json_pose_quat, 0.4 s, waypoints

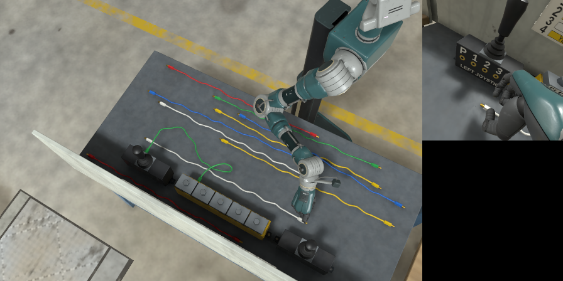R 277 -477 93, 25 7 -97, 31 -95 1, 13, tips 17 27 106, 18 67 108, 6 44 74, -10 40 66, -21 39 59. Base. Camera 366 -909 1760, -32 21 -92, 70 71 -9
{"arm": {"position": [0.277, -0.477, 0.093], "rotation": [0.015, -0.979, -0.157, -0.128], "gripper": 0.013, "thumb": [0.017, 0.027, 0.106], "index": [0.018, 0.067, 0.108], "middle": [0.006, 0.044, 0.074], "ring": [-0.010, 0.040, 0.066], "little": [-0.021, 0.039, 0.059]}, "base": [0.000, 0.000, 0.000]}

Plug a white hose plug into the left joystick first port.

{"arm": {"position": [0.243, -0.512, 0.044], "rotation": [0.011, -0.984, -0.127, -0.128], "ring": [-0.010, 0.041, 0.066], "little": [-0.022, 0.040, 0.059]}}
